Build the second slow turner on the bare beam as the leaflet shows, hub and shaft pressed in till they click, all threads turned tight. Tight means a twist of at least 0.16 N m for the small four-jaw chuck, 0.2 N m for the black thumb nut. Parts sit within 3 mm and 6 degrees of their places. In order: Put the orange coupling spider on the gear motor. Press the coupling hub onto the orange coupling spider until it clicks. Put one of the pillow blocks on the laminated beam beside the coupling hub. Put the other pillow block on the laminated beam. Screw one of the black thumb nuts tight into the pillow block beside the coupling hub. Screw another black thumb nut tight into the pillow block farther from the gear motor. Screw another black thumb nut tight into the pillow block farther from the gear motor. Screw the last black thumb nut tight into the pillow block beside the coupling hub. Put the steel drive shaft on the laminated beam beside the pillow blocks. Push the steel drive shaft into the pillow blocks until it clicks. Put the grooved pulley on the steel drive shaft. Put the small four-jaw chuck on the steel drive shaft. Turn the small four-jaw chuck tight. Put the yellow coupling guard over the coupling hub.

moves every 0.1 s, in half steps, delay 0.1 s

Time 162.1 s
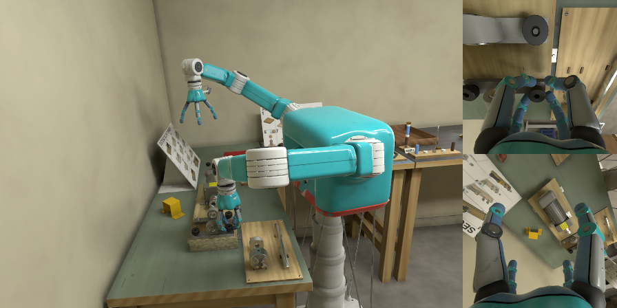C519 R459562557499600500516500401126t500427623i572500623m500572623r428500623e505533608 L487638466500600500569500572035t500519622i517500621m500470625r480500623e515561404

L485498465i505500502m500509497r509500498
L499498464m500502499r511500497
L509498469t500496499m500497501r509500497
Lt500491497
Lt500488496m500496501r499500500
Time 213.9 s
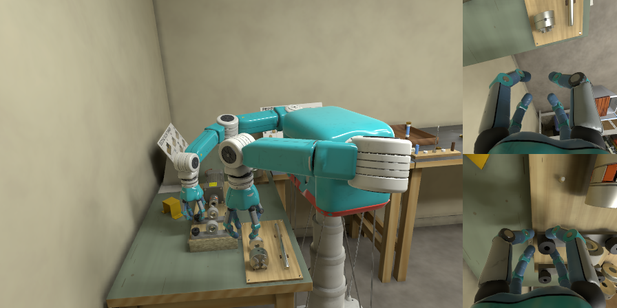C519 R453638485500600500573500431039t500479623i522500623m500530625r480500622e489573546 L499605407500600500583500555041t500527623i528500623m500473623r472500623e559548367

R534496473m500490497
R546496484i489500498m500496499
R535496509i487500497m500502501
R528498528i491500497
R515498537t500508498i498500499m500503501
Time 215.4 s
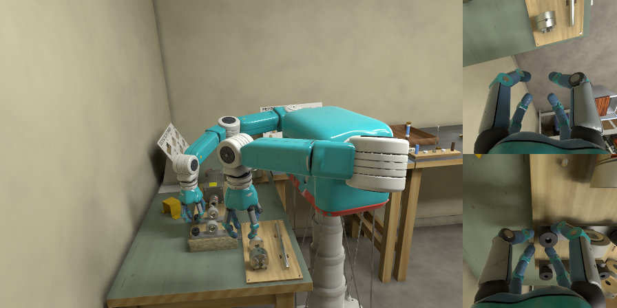C519 R455638481500600500572500431028t500479623i531500625m500519622r479500623e491573542 L498605408500600500583500555041t500527623i528500623m500473623r472500623e559548367

R502498528500472500500i491500497m500503501
R496498524500466500500t500506498i493500498m500503501
R497496510500468500500m500502501
R500498500500480500500t500501500
Rt500499500i498500500
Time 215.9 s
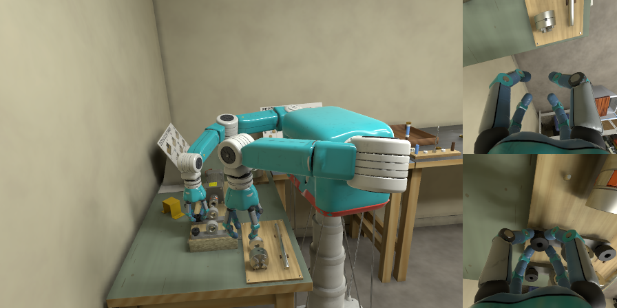C519 R456638484500600500586500449029t500479623i519500622m500521623r479500623e489572548 L498605408500600500583500555041t500527623i528500623m500473623r472500623e559548367

Ri499500500
hold
Rt500503500m500496500r503500500
Rt500504500i501500501m500494500r505500500
Rt500504501r505500500
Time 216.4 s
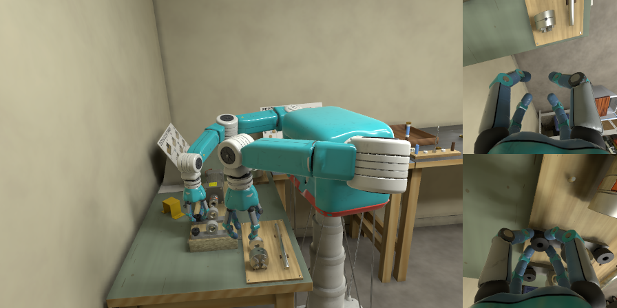C519 R456638484500600500588500452029t500479623i519500622m500521624r479500623e489572548 L498605407500600500583500555041t500527623i528500623m500473623r472500623e559548367

Rt500504500m500500499r500500499
Rt500508496i487500494m500486493r513500494
Rt500517490i474500485m500472483r526500484
Rt500524483i466500475m500462472r536500474
Ri467500476
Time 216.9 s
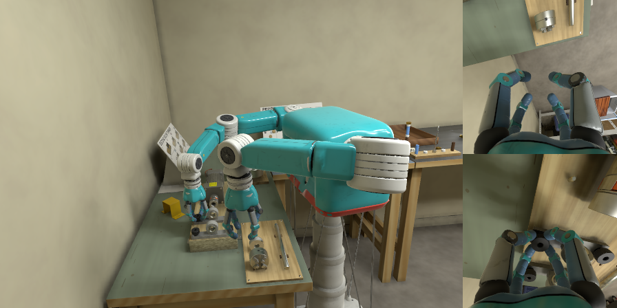C519 R456638484500600500588500452023t500483623i518500622m500519623r482500623e489572548 L498605407500600500583500555041t500527623i528500623m500473623r472500623e559548367

Rm500464473
R502494500500510500500i468500477r534500475
R502494500500522500500
R502494500500528500500
R502494500500528500500
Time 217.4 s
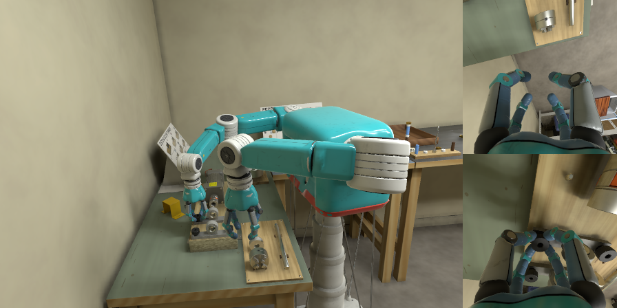C519 R456638484500600500584500446021t500484622i517500622m500518623r483500622e489572548 L498605407500600500583500555041t500527623i528500623m500473623r472500623e559548367

R502494500500530500500
R502494500500530500500
R502494500500526500500
R502494500500524502500
R502494500500518502500
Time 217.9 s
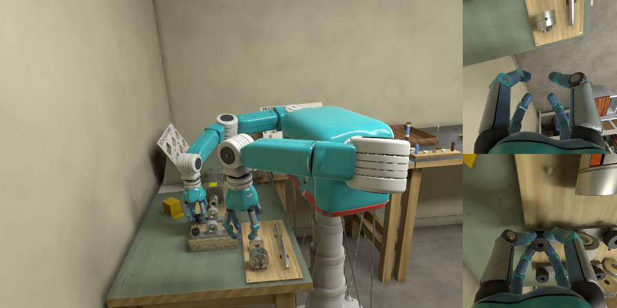C519 R456638484500600500567500426021t500484622i517500622m500518623r483500622e489572548 L498605408500600500583500555041t500527623i528500623m500473623r472500623e559548367

R502494500500512500500
R502494500500510500500
R502494500500510500500
R502494500500510500500
R502496500500510500500
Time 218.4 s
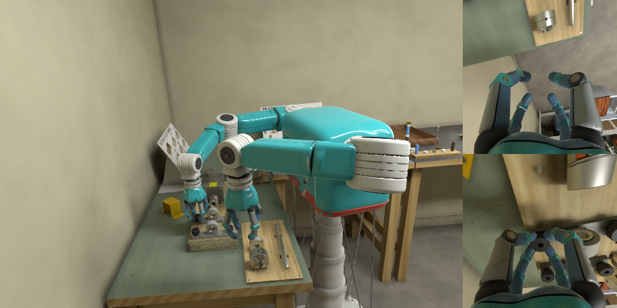C519 R456638484500600500559500419021t500484622i517500622m500518623r483500622e489572548 L498605408500600500583500555041t500527623i528500623m500473623r472500623e559548367

R502494500500508500500
R502494500500508500500
R502494498500508500500
R502494498502508502500
R502494500502508502500
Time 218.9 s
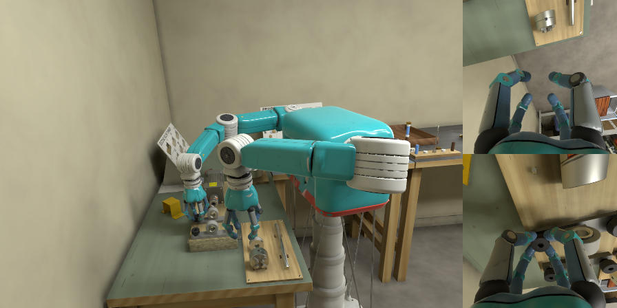C519 R456638484500600499553499415022t500484622i517500622m500519623r483500622e489572548 L498605408500600500583500555041t500527623i528500623m500473623r472500623e559548367

R502494500500508500500t500522486i468501477m499463473r533501476
Ri468501477m499463473r533501476
Ri468501477m499463473r533501476
Ri468501477r533501476
Ri468502477r533502476
Rt500518490i473501483m499469480r528501482
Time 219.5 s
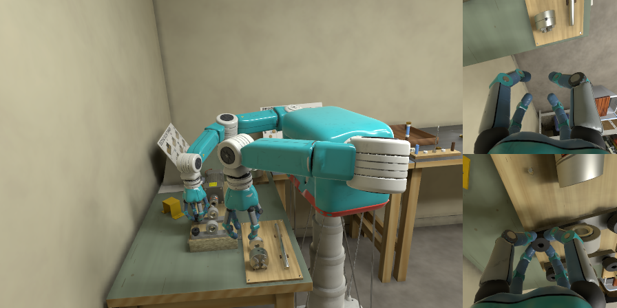C519 R456638484500600500549500413022t500484622i517500622m500519623r483500622e489572548 L498605408500600500583500555041t500527623i528500623m500473623r472500623e559548367

Rt500507497i489501495m500487494r512501495
Rt500499500i501500500m500501500r499500500
Rt500498500i501500500m500502500r498500500
Rt500497500i502500500m500502500r497500500
Rt500497499i503500499m500503499r497500499
hold
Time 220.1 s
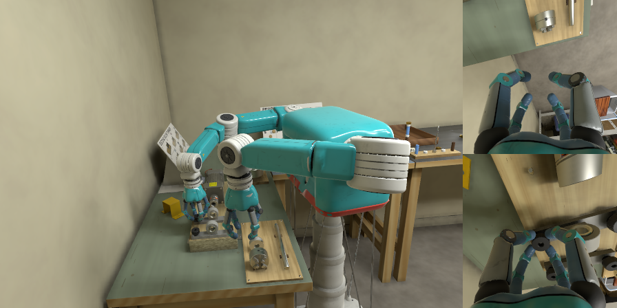C519 R456638484500600500549500413028t500481622i520500623m500522624r480500623e489571548 L498605408500600500583500555041t500527623i528500623m500473623r472500623e559548367

Rt500499500m500503500r497500500
Rt500498501i502500501r497500501
R502498500t500497501m500501500
R502498500500498500500
R502498500500486500500t500498501i501500500r499500500
R502498500500472500500r499500500
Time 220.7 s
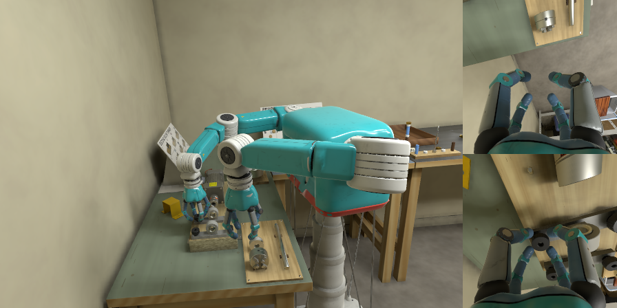C519 R456638484500600500549500413035t500477622i524500623m500525623r476500623e489572548 L498605407500600500583500555041t500527623i528500623m500473623r472500623e559548367

R502498500500464500500
R502498500500462500500
R502496500500462502500
R502496502500464502500
R502496502500464500500
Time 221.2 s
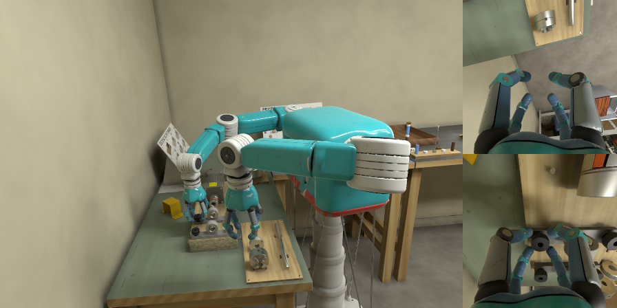C519 R456638484500600500574500433036t500476623i525500623m500525623r476500623e489572548 L498605407500600500583500555041t500527623i528500623m500473623r472500623e559548367

R502498500500464500500
R502498498500476500500
R502496500
hold
hold
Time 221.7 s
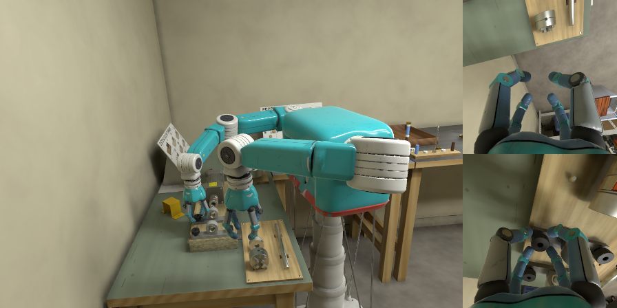C519 R456638484500600500588500452036t500476623i525500623m500525623r476500623e489572548 L498605407500600500583500555041t500527623i528500623m500473623r472500623e559548367

Rt500504500i497500500m500497500r503500500
Rt500511500i489500500m500489500r511500500
Rt500506498i492500497m500491497r509500497
Rt500502500i498500500m500498500r502500500
Rt500506497i493500497m500491496r508500496
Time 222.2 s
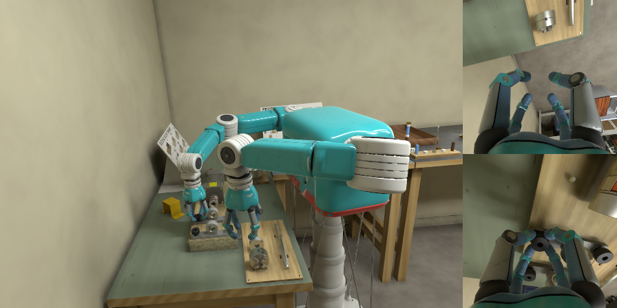C519 R456638484500600500588500452025t500482623i519500623m500520623r481500623e489572548 L498605407500600500583500555041t500527623i528500623m500473623r472500623e559548367

Rt500517492i479500489m500477488r522500488
Rt500525485i468500478m500466477r534500477
Rt500526483i466500475m500463473r535500474
Rt500524484i467500476r535500475
Ri468500477
hold
R502496498500510500500
R502496498500522500500
R502496498500528500500
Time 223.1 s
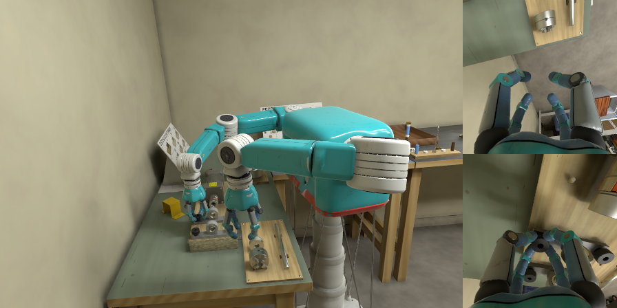C519 R456638484500600500586500450021t500485622i516500622m500519623r482500622e489572548 L498605408500600500583500555041t500527623i528500623m500473623r472500623e559548367

R502496498500528500500
R502496500500528500500
R502496500500528500500
R502496500500522502500
R502496500500516502500
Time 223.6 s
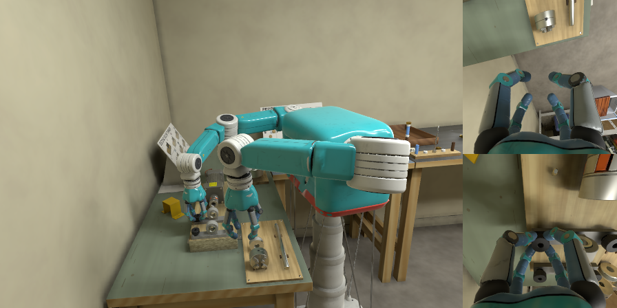C519 R456638484500600500571500430021t500485622i517500622m500518623r483500622e489572548 L498605408500600500583500555041t500527623i528500623m500473623r472500623e559548367

R502496500500512500500
R502496500500510500500
R502496500500510500500
R502496500500510500500
R502496500500510500500
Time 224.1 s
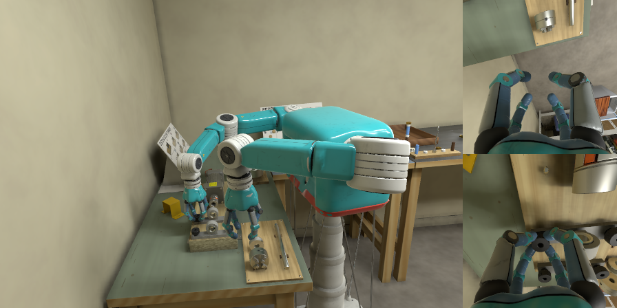C519 R456638484500600500564500423021t500485622i517500622m500518623r483500622e489572548 L498605408500600500583500555041t500527623i528500623m500473623r472500623e559548367

R502496500500510500500
R502496500500500500500i467501476r533501476
hold
hold
hold
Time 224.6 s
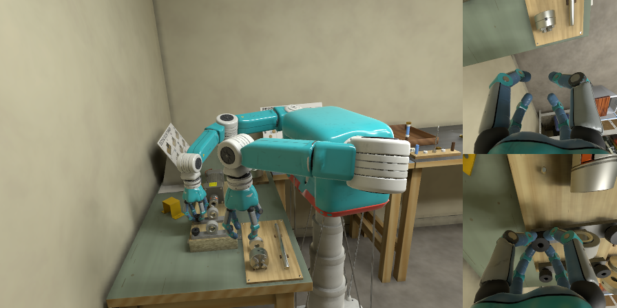C519 R456638484500600500563500422021t500485622i517500622m500518623r483500622e489572548 L498605408500600500583500555041t500527623i528500623m500473623r472500623e559548367

hold
Rt500520488i472501482m500470480r528501482 L504478504500502500500
Rt500508496i488500495m500487494r512500495 L509464513500508500500
Rt500499500i501500500m500501500r499500500 L521484536500528500500
R502494500t500498500i502500500m500502500r498500500 L535516559500546500500
R502478502t500497500i502500500m500503500r498500500 L544540576500558500500
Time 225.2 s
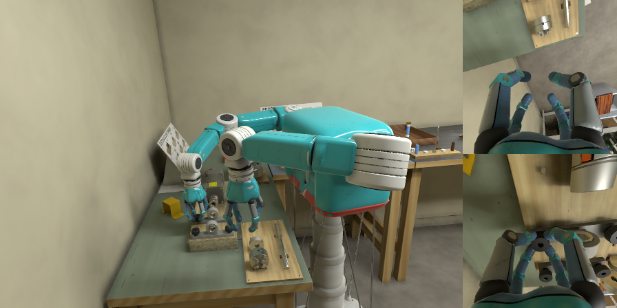C519 R456638484500600500563500422023t500483623i518500623m500520623r482500623e489572548 L500601411500600500588500547041t500527623i528500623m500473623r472500623e559547368

R503458508t500497500i503500500m500503500r497500500 L547552584500564500500
R506442527t500493500i506500500m500505500r494500500 L551558589500566500500e457512514
R510434547r495500500 L551560589500568500500e444516523
R514440573 L551558591500568500500e433520530
R518452596r498500500 L551560589500566500500e425528538
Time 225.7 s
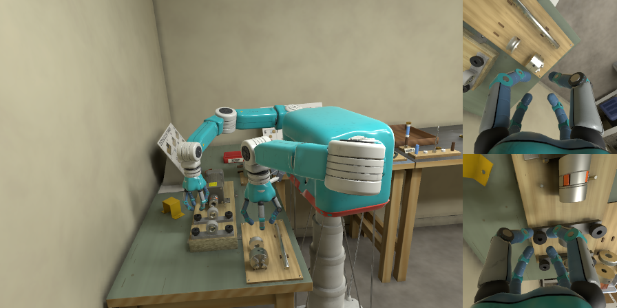C519 R457627489500600500562500422036t500476623i524500623m500525623r476500623e487564555 L513616433500600500599500490041t500527623i528500623m500473623r472500623e548550371

R519462608i501500500 L549558586500564500500e417534551
R521468610 L545556584502562500500e419538557
R523472612 L540556568502552500500e431540556
R523472612 L532554549500538500500
R523472610 L522544528500522500500
